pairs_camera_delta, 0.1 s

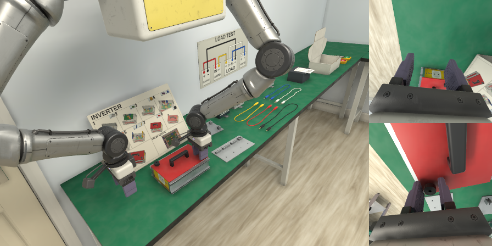R 66 125 966, 10 85 51, -56 -38 74, 30. L -189 197 750, 11 85 52, -64 -34 69, 60. Base. Camera 694, -10 -85 -52

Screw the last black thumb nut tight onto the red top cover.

R: rotation rx=-3.0 ry=-25.5 rz=-15.5 | L: position x=-1 y=+0 z=+0 rotation rx=+0.0 ry=-0.1 rz=-0.1 | base forward=+0 left=+0 turn_left=+0.0
